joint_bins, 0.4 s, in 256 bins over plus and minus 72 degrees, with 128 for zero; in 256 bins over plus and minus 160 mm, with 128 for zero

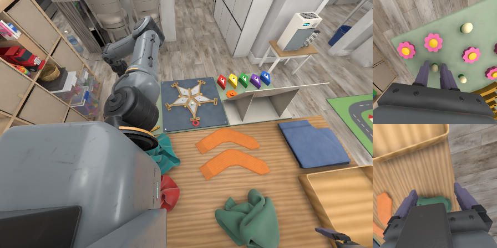R joints 41 -13 9 79 -36 -115 34, 628 -159 146, 14 2 -99, -2 -100 -2, 94. L joints 111 82 99 83 61 6 -12, -169 698 18, 0 0 -100, 90 -44 0, 30. Torso joints 473. Base. Head 86 63. Camera 164 63 706, 3 45 -89, 100 -7 0

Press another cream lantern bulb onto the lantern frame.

128 128 128 128 128 128 128 255 128 128 128 128 127 128 128 0 128 128 128 128 128 128
